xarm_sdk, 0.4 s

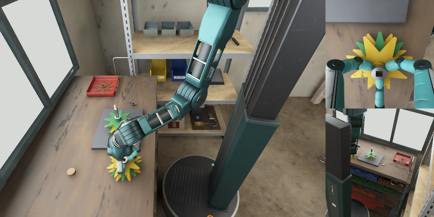R 363 272 850, 0 0 -100, -96 27 0, 29, tips 0 -24 136, 19 11 136, -19 11 136. Base. Camera 118 628 1518, 17 -72 -67, -97 -23 0
arm.set_servo_cartesian([363.2, 271.6, 850.1, 180.0, -0.1, -105.9])
arm.set_gripper_position(165)
arm.move_thumb(0.0, -24.1, 135.6)
arm.move_index(19.3, 11.1, 135.6)
arm.move_middle(-18.6, 10.8, 135.7)
base.move(0.0, 0.0, 0.0)

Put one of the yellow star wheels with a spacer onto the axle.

arm.set_servo_cartesian([364.0, 272.0, 869.1, 180.0, -0.1, -105.9])
arm.set_gripper_position(78)
arm.move_thumb(0.0, -10.5, 127.1)
arm.move_index(-0.3, 0.3, 121.1)
arm.move_middle(0.1, -0.1, 121.1)
